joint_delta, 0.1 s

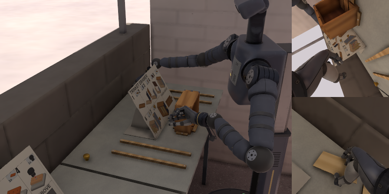R joints 31 53 -25 58 73 -47 -8, 595 -528 32, 2 19 -98, 99 -13 -1, 37, tips 15 11 115, 15 82 115, 6 43 68, -10 41 61, -22 41 55. L joints 16 56 -65 138 -35 -36 -7, 423 90 167, 97 0 -24, 0 100 0, 30, tips 16 -24 125, 24 -69 126, 6 -69 125, -10 -40 66, -21 -39 59. Torso joints 777. Base. Camera 501 1383 946, 3 -89 -45, -100 -2 -3

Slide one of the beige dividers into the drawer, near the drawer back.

R501509502516498490513485t500510498i501490498m500501498r500500500l500500499 Lt500500500i500500500m500500500r500500500l500500500 B500500500
